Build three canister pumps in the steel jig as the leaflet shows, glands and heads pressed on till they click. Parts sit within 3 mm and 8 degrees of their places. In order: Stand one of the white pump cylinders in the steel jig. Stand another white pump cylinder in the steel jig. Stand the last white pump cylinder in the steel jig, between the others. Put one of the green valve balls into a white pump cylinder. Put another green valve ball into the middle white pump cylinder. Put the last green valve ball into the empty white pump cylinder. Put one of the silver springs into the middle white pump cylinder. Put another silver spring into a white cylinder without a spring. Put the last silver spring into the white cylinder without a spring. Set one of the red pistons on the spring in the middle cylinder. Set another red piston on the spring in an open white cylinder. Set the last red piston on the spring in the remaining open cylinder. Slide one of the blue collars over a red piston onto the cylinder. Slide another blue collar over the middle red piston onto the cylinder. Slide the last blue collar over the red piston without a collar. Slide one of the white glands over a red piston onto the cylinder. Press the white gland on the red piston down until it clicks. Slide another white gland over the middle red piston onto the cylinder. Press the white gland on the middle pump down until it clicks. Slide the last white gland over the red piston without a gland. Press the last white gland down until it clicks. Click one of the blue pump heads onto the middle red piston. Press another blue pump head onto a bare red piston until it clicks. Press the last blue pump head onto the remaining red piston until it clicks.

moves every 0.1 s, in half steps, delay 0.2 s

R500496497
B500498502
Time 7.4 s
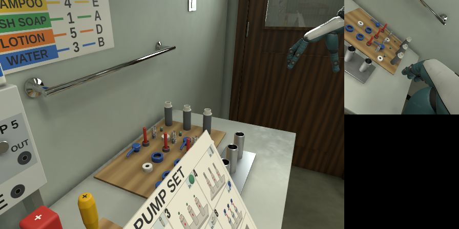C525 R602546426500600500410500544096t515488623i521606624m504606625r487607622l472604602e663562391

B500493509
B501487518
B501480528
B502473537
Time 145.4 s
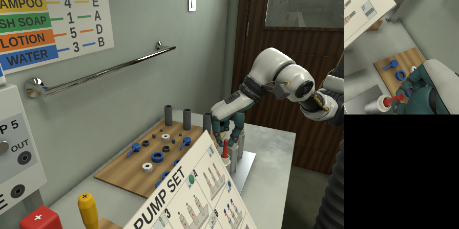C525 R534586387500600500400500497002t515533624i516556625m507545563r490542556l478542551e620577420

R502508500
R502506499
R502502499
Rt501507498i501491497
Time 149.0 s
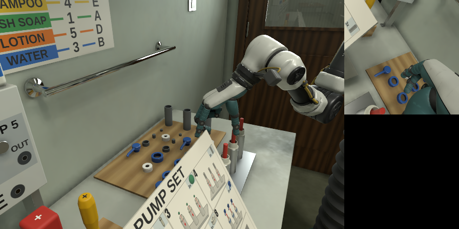C525 R528578389499600500400499497083t515493624i521602625m505579623r491540566l478540559e612574420

hold
hold
hold
hold
hold
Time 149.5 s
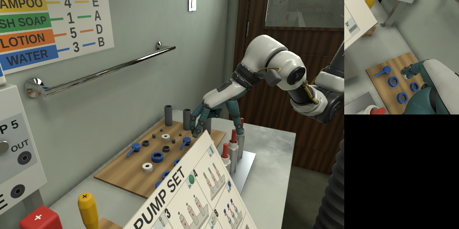C525 R528578389499600500400499497096t515488623i524605625m507606625r491540566l478540559e612574420

R493498502500496498500t500510501i500494501m500494500
R480504505499492498500t500516501i500487501m500488500
R462522511498486500500t500515501i500489500m500488500
R449542516500484500500t500511500m500488500
R439560520500484500500i500493499m500494500
R433570520500484500500i500496500m500495500
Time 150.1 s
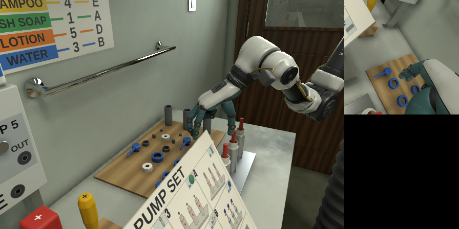C525 R524580390500600500400500492077t515502624i524592627m507596625r491540566l478540559e608573425

R431578520500484502500i500495500m500496500
R431580520500484502500t500506500i500499500m500497500r500500499
R433582520500486502500t500501500i500498500m500497500
R435582519500486502500t500499500i500499500m500499500
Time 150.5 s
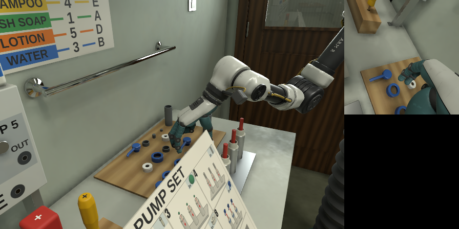C525 R511594394501600501402501481065t515508624i524587625m507588625r491540566l478540559e602570433

R449572516500486502500t500497500
R462558513499488504500r500500501
R478540507499492504500
R491524502500494502500
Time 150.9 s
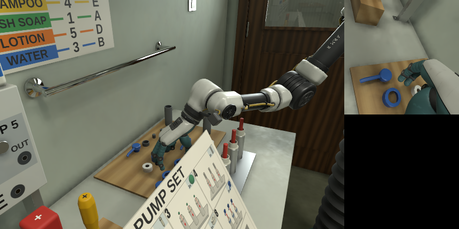C525 R498610398502600500404502472063t515508624i524586625m506586625r491540566l478540559e596566432

hold
R502500499
hold
hold
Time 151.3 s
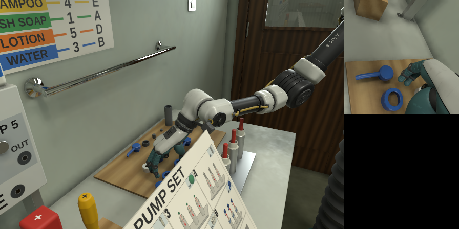C525 R495617399501600500406501467063t515508624i524586625m506586625r491540566l478540559e594565431

R502506500t500505500i500495500m500495500
R502514500500498502500
R502520500t500505500i500495500m500495500
R502516499t500504500i500495500m500495500
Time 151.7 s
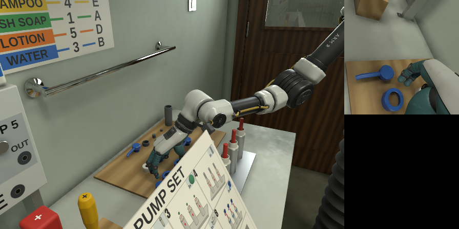C525 R495618399500600500406500467059t515510624i524583625m506584625r491540566l478540559e594565431

R502512499t500504500i500495500m500495500
R500506500t500504500i500495500m500495500
R502502500t500504500i500495500m500495500
Rt500504500i500495500m500495500
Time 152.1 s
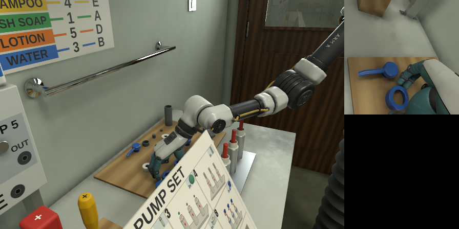C525 R495622399500600500406500466047t515515624i523577625m506578625r491540566l478540559e594565430

Rt500504500i500495500m500495500
Rt500504500i500495500m500495500
Rt500499500i500499500m500495500
Rt500502500i500499500m500499500
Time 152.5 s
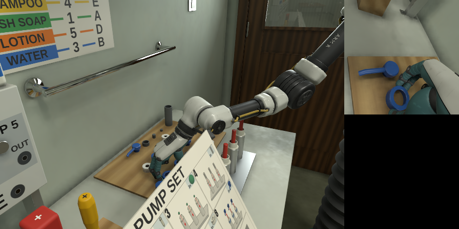C525 R495622399500600500406500466038t515518625i524572626m506572626r491540566l478540559e594565430

Rt501508499i500497499m500498499r500500498l501500499
R502490500t501513498i500495499m500497498r500500497l501500497
R502478499500498500500t501509499i500496499m500497499
R509456498500496500500t500509499i499495499m500496499r499500497
R518436494500494500500i499494499m500495499r499500497l500500498
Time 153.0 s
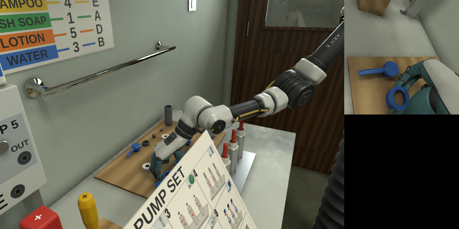C525 R495621399500600500406500466037t515519624i524571625m506571625r491540564l479540557e594565430

R531418491500492500500l500500498
R547408485500492498500t501511498r500500497l500500498
R560402482500492498500t501513498i499494499l500501498
R567406480500492500500m500495499r500501497l500501498
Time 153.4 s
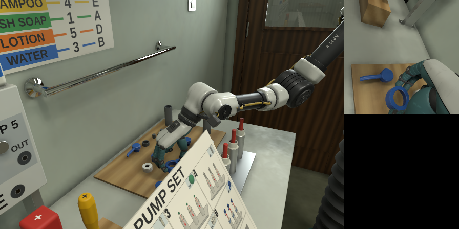C525 R499609397500600500407499462036t515519625i524570625m507570625r490540561l479540555e596566434

R574410478500492500500r500501497l500501498
R579416475500492498500i499493499m500494498l500501498
R586422472500494498500r500501498l500501498
R588430471500494498500
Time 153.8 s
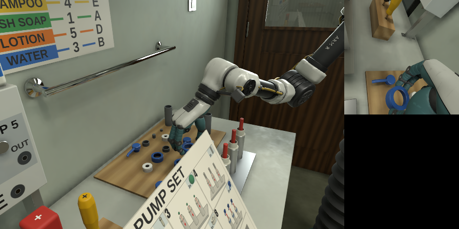C525 R512591394499600500409499458036t515520625i524571626m507571626r490541558l478541552e600568440

R587448473500492498500
R576474476r500502499
R556498483500494498500
R530510489
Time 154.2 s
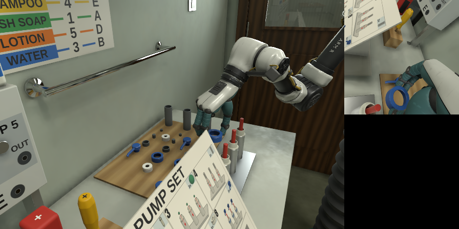C525 R528580389499600500411499453036t515519625i524571626m507570625r490542556l478542551e606571438

R511510497
hold
R502500499
hold
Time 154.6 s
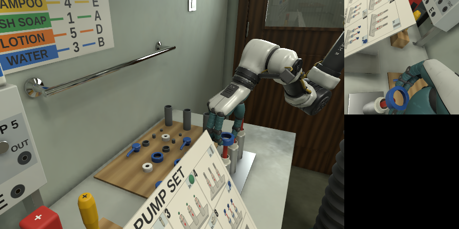C525 R534582387500600500412500452036t515519625i524571626m507570625r490543556l478542551e612574436

hold
R502504499
R502514499
R502524499
R502530499
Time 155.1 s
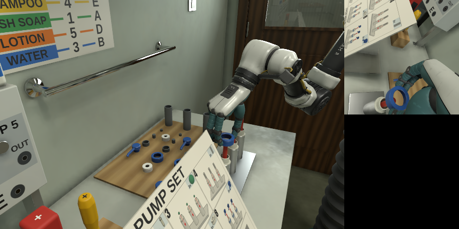C525 R534582387500600500412500452036t515519625i524571626m507570625r490543556l478542551e612574436

R502540499
R502548499
R502550499
R502546499500500502500
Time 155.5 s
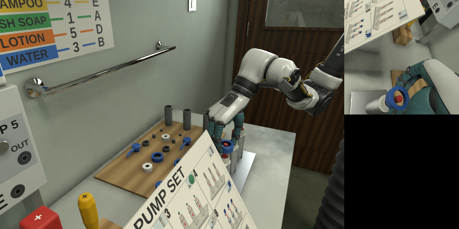C525 R534588387500600500412500452036t515519625i524571626m507570625r490543556l478542551e615575436

R502536499
R502528499
R502516500
R500506500
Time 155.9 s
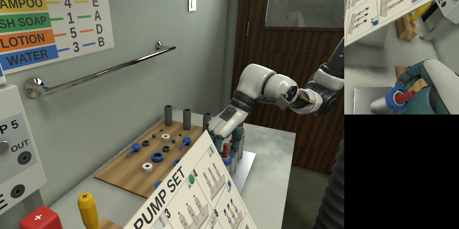C525 R534598387500600500412500452036t515519625i524571626m507570625r490543556l478542551e619577437

hold
hold
R502496499
hold
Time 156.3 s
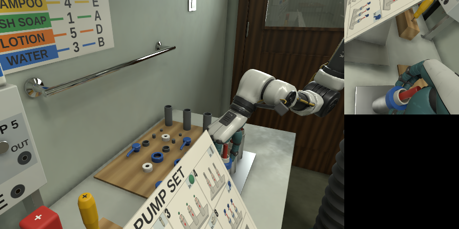C525 R534600387500600500412500452036t515519625i524571626m507570625r490543556l478542551e620577437

R502498499
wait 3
R502498499
hold
hold
Rt501506499i500497499m500497499
Rt500499500i500499500m500499500
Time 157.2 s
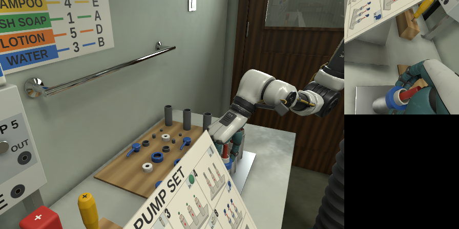C525 R534601387500600500412500452036t515519625i524571626m507570625r490543556l478542551e620577437

Rt500498500i500502500m500502500
Rt500496500i500504500m500504500
Rt500491500i500512500m500512500r500499502l500499501
Rt500488500i500515500m500515500r500496503l501497503
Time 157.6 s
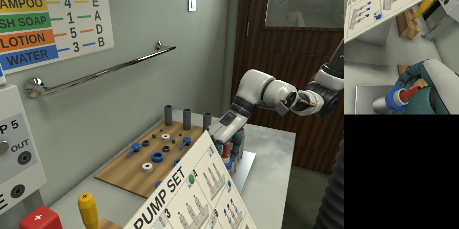C525 R534601387500600500412500452039t515517625i524571626m507571626r490543556l478542551e620577437

Rt500492500i500511500m500511500r500499505l500499504
Rt500497500r500499504l500499503
Rr500501505l500501504
Rr500499505l501499505
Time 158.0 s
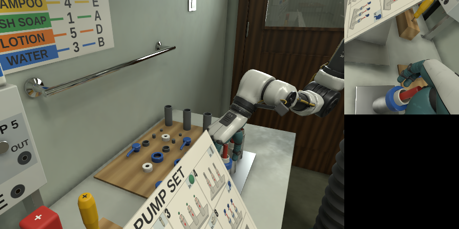C525 R534601387500600500412500452063t515507625i524586626m507585625r490540559l478540553e620577437

R500490500500498500500
R500480500r500500502
R489474510500496500500i500499500r500500501
R470480528500496500500
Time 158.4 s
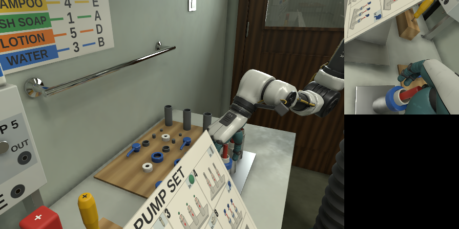C525 R534600387500600500413500452064t515507625i524586626m507586625r490540565l479539559e620577437

R448492549500496500500
R434510564500496500500
R427522568500494500500
R426532570500494500500
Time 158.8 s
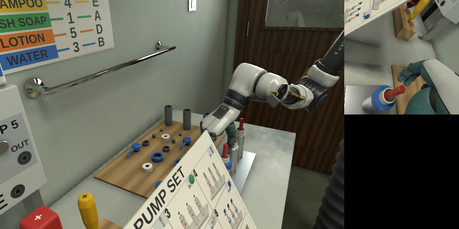C525 R528597392500600500414500449064t515507625i524586626m507586625r490540566l479539559e613573445

R430538565
R435548562500496500500
R443554554500496502500
R459554539500496502500
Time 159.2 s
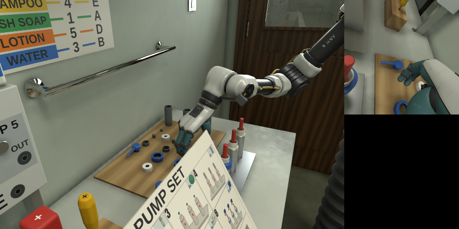C525 R514604406501600500416501446064t515507625i524585626m507586625r490540566l479539559e603565456

R478546523500496502500
R491532510
R500514502
R502504499
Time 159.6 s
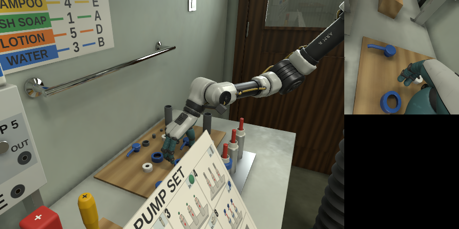C525 R504615414501600500417500444064t515507625i524585626m507586625r490540566l479539559e599563456

hold
hold
hold
hold
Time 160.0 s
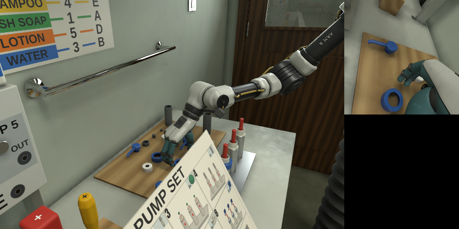C525 R504617415500600500418500443064t515507625i524585626m507586625r490540566l479539559e599563455

hold
R502494499
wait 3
R504506501t500503500i500497500m500495500
R504514501
R504520499t500503500i500497500m500495500
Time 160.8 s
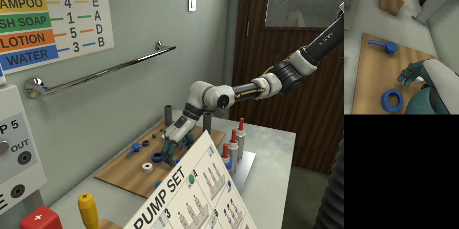C525 R504617414500600500418500443064t515507625i524585626m507586625r490540566l479539559e599563455

R502516499t500503500i500496500m500495500
R502512499t500503500i500496500m500495500
R502508500502500500500t500503500i500495500m500495500
Rt500504500i500494500m500495500
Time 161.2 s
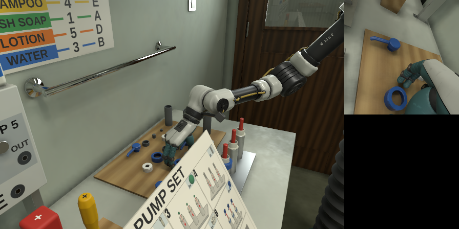C525 R504621415500600500418500443056t515510625i524582626m507580626r490540566l479539559e599564454

Ri500494500m500495500
Rt500504500i500494500m500495500
Rt500505500i500493500m500494500
Rt500505500i500493500m500494500
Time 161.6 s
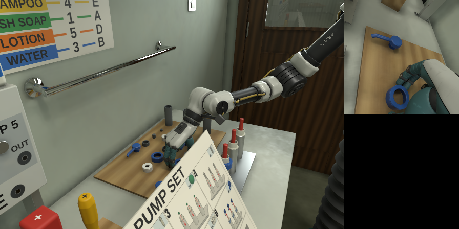C525 R504622415500600500418500443045t515514625i524575626m507574626r490540566l479539559e599565453

Rt500501500i500493500m500494500
Rt500504499i499497499m500498499
R502490499500502500500t500510498i499496498m499498498r500500499l500500499
R502480499500508500500t501516497i499496498m499497498r500500497l501500497
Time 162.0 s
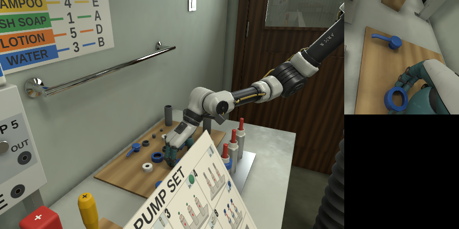C525 R504622415500600500418500443038t515516625i524569626m507568626r490540566l479539559e599565453

R509458498500512502500i499495499
R517438496500516500500i499493498m500494498r500500497
R531418493500518500500t501512498r500500497l501500497
R546406491500520500500i499492498
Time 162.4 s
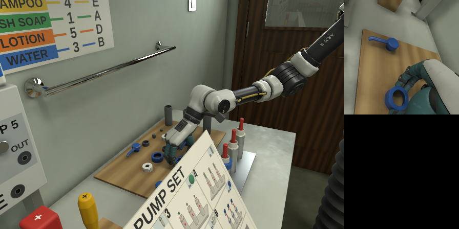C525 R505619415500600500415500447036t515518624i524570626m506569625r490540563l479539557e600565454

R559404488500520500500r500500497
R567408486500518500500r500500497l500500498
R575412482500518498500
R579418481500518498500
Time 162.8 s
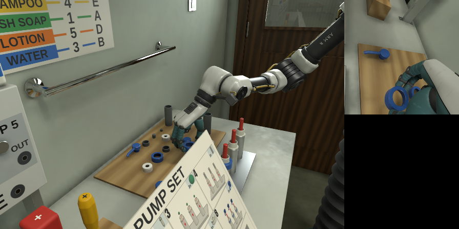C525 R512602413499600500409499459036t515518624i524569625m506568625r491540560l480539554e604563463

R584422480500520498500r499501498l500501499
R588432479500518498500
R586448479500518498500
R577476481500516498500r500501499l500501499
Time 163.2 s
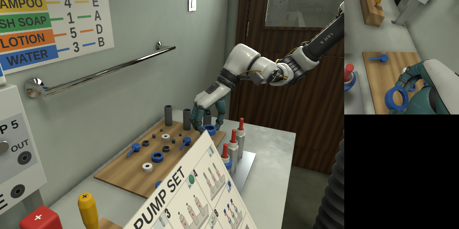C525 R527586410499600500404499471036t515518624i524569625m506568625r491540558l479539553e608562469

R555498485500512498500
R529512491500508498500
R510512494r500502499l500501499
R501508496500502498500
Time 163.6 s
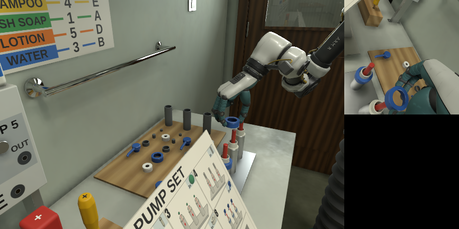C525 R542580407499600500402499482036t515518624i524569625m506568625r490541557l478541551e617570461

hold
hold
hold
hold
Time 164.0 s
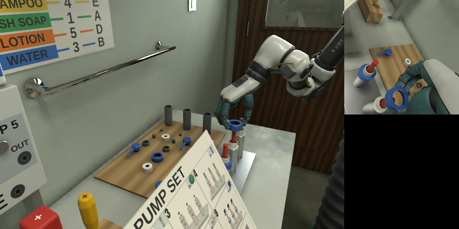C525 R543582406500600500401500484036t515518624i524569625m506568625r490543556l478542551e620572458

hold
hold
hold
R499498498
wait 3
R505504497
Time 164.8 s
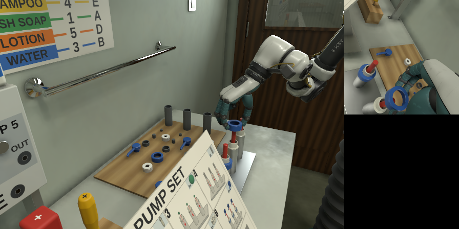C525 R543582406500600500401500484036t515518624i524569625m506568625r490543556l478542551e620572457

R505514497
R505524497
R503530497
R503540497
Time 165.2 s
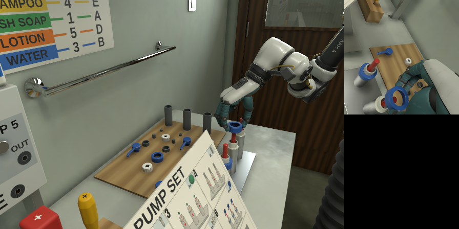C525 R543584406500600500401500484036t515518624i524569625m506568625r490543556l478542551e621572457

R500548498
R500550498
R500544498501500502500
R502536499
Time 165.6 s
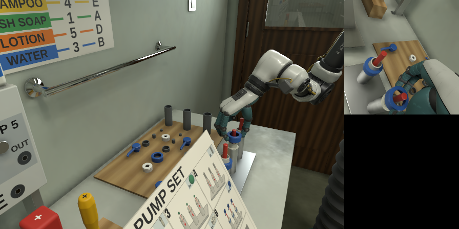C525 R543592406500600500401500484036t515518624i524569625m506568625r490543556l478542551e626574456

R502528499
R500516498
R500508498
hold
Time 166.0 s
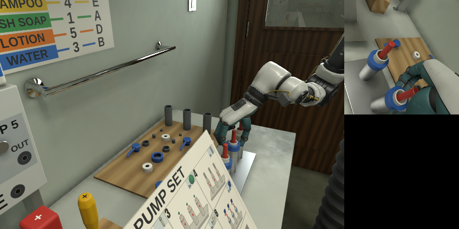C525 R544600406499600500401500484036t515518624i524569625m506568625r490543556l478542551e630575454

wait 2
Rt501506499i500496499m500497499
Rt500499500i500499500m500499500
Rt500498500i500502500m500502500
Rt500496500i500505500m500505500
Rt500491500i500513500m500515500r500499502l500499501
Rt500489500i500515500m500516500r500497503l501498505
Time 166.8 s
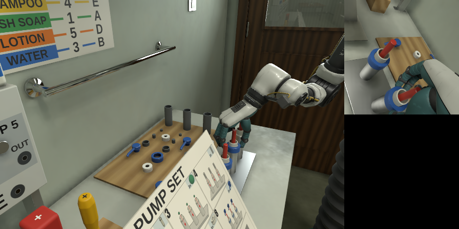C525 R543600406499600500401499484039t515516624i524570625m506569625r490543556l478542551e631575454

Rt500494500i500511500m500512500r500498506l500499504
Rr500499504l501498504
Rt500501500m500501500r500500503l500499504
Rr500500502l501499504
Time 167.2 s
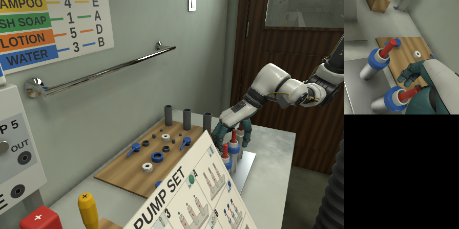C525 R543600406499600500401499484063t515506624i524585625m506585625r490541559l478540554e631575454

R500496498r500500502
R500492498499500498500r500500502
R504486499r500500502l500500501
R508482502r500500502
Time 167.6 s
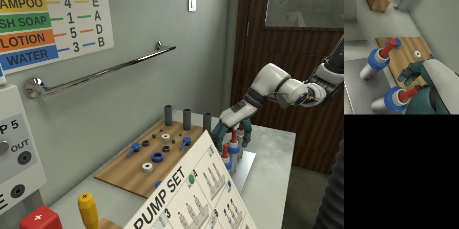C525 R543600406499600500401499484064t515507624i524586625m506586625r490541563l479539558e631575454

R516472510r500500502
R521454522
R508446533
R481454541
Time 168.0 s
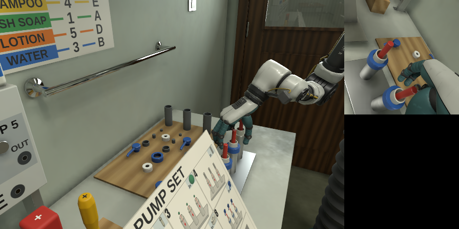C525 R545597407501600500401500484063t515507624i524586625m506586625r490540565l479539559e630574457

R454466544
R428486539
R409508533
R398526521
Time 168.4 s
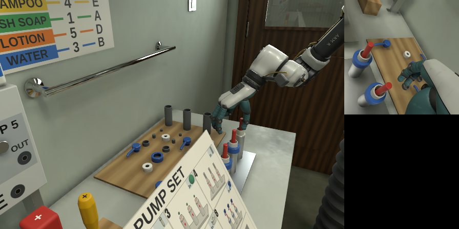C525 R542589415500600500401500484063t515507624i524586625m506586625r490540566l479539559e619561477

R397536517
R398542513
R400546514
R402548512
